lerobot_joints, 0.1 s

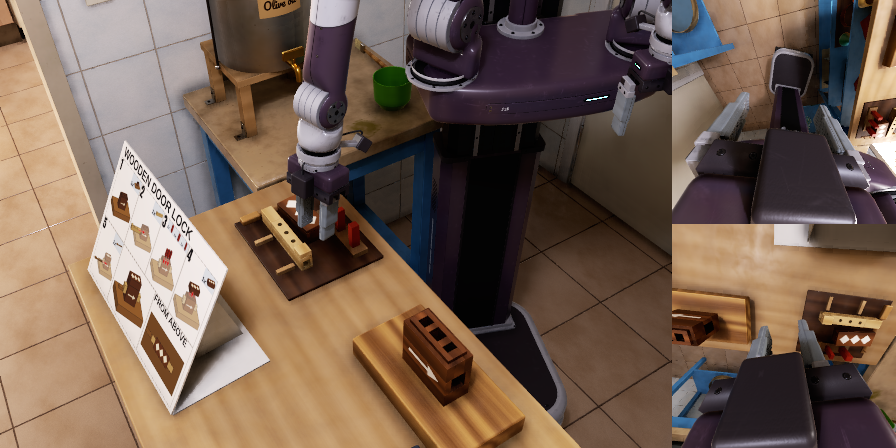R joints 52 19 31 114 3 8 -4, 268 -454 229, 9 -11 -99, -78 -63 0, 40. L joints -22 -4 13 138 0 33 22, 267 103 355, 0 0 -100, 0 -100 0, 94. Torso joints 913. Base. Camera 1125 -513 1012, -73 8 -67, 15 99 -5
{"right_j1.pos": 52.1, "right_j2.pos": 18.9, "right_j3.pos": 31.4, "right_j4.pos": 113.6, "right_j5.pos": 2.9, "right_j6.pos": 8.0, "right_j7.pos": -4.0, "right_grip.pos": 42, "left_j1.pos": -22.4, "left_j2.pos": -4.3, "left_j3.pos": 12.9, "left_j4.pos": 138.2, "left_j5.pos": -0.1, "left_j6.pos": 33.2, "left_j7.pos": 22.5, "left_grip.pos": 100, "t1.pos": 912.8, "forward.pos": 0.0, "left.pos": 0.0, "turn_left.pos": 0.0}

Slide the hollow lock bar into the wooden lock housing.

{"right_j1.pos": 52.8, "right_j2.pos": 15.8, "right_j3.pos": 39.0, "right_j4.pos": 110.9, "right_j5.pos": -12.5, "right_j6.pos": 4.8, "right_j7.pos": 20.5, "right_grip.pos": 42, "left_j1.pos": -22.4, "left_j2.pos": -4.4, "left_j3.pos": 12.9, "left_j4.pos": 138.3, "left_j5.pos": -0.1, "left_j6.pos": 33.2, "left_j7.pos": 22.4, "left_grip.pos": 100, "t1.pos": 912.8, "forward.pos": 0.0, "left.pos": -0.1, "turn_left.pos": 0.0}
